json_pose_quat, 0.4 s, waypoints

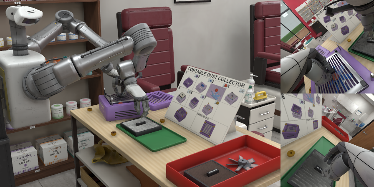R 545 -166 81, 0 0 -100, 3 -100 0, 23, tips 15 31 134, 26 70 135, 7 70 135, -11 43 72. L 574 78 110, 0 0 -100, -96 29 0, 7, tips 16 -37 134, 26 -60 135, 6 -59 134, -11 -47 60. Base. Camera -277 -1427 669, 52 80 -31, 84 -55 -1
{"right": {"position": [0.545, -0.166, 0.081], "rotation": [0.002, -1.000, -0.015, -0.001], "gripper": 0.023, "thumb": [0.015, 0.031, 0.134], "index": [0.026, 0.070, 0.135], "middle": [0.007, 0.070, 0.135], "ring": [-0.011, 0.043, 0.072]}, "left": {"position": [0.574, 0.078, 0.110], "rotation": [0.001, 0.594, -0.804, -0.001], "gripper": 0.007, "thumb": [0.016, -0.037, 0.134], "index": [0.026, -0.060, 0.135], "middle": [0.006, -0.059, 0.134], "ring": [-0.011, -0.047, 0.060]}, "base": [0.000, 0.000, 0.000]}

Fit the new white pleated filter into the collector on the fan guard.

{"right": {"middle": [0.006, 0.070, 0.135]}, "left": {"position": [0.574, 0.077, 0.100], "rotation": [0.000, 0.594, -0.804, -0.001], "gripper": 0.000, "thumb": [0.011, -0.057, 0.127], "index": [0.024, -0.051, 0.131], "middle": [0.006, -0.050, 0.130], "ring": [-0.011, -0.046, 0.060]}}
